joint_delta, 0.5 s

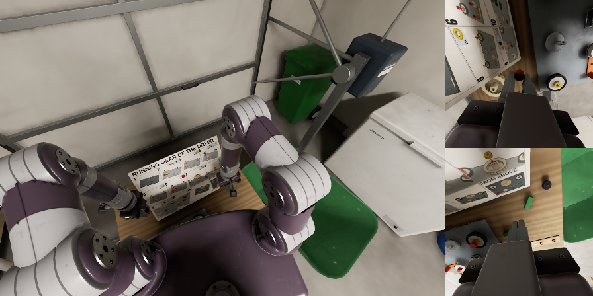R joints -15 16 54 106 0 4 8, 312 -122 136, 0 0 -100, 13 -99 0, 2. L joints 21 -1 67 104 21 14 -140, 280 252 163, -1 -10 -100, -99 15 0, 20. Torso joints 889. Base. Camera 11 -18 895, 56 -15 -81, -25 -97 0

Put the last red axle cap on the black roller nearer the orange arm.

R500500500500502500498504 L460486607442607462462480 B500500500
